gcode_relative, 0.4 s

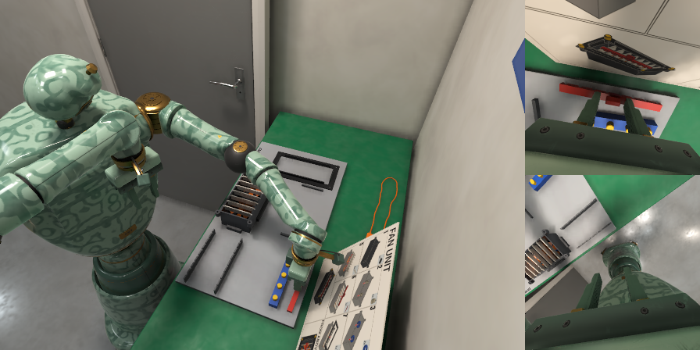R 313 30 293, 0 1 -100, -4 -100 -1, 40. L 662 222 35, 0 0 -100, 28 -96 0, 42. Camera 887 -198 918, -46 53 -71, 76 65 -1

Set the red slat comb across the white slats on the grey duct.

T2 G91 G1 X0.1 Y-0.1 Z-2.2 A0.6 B-0.3 C0.0 S2.4
